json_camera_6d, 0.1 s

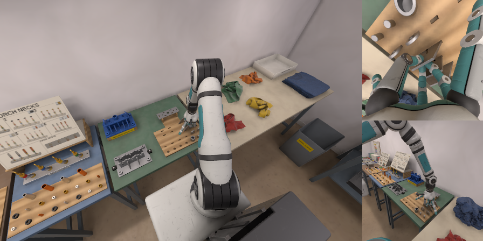R 71 32 1091, 0 62 79, -49 -69 54, 4, tips 0 -10 146, 112 -36 130, 6 7 147, -6 8 147, -111 -36 130. Base. Camera 1733, 0 -62 -79
{"arm": {"position": [0.071, 0.032, 1.091], "rotation": [-0.873, 0.381, -0.304, -0.487, -0.687, 0.539], "gripper": 0.004, "thumb": [0.000, -0.010, 0.146], "index": [0.112, -0.036, 0.130], "middle": [0.006, 0.007, 0.147], "ring": [-0.006, 0.008, 0.147], "little": [-0.111, -0.036, 0.130]}, "base": [0.000, 0.000, 0.000]}

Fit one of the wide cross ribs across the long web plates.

{"arm": {"position": [0.071, 0.030, 1.088], "rotation": [-0.873, 0.381, -0.304, -0.487, -0.687, 0.539], "gripper": 0.012, "thumb": [0.000, 0.014, 0.128], "index": [0.106, -0.034, 0.135], "middle": [-0.009, -0.012, 0.129], "ring": [0.008, -0.011, 0.130], "little": [-0.105, -0.034, 0.135]}, "base": [0.000, 0.000, 0.000]}
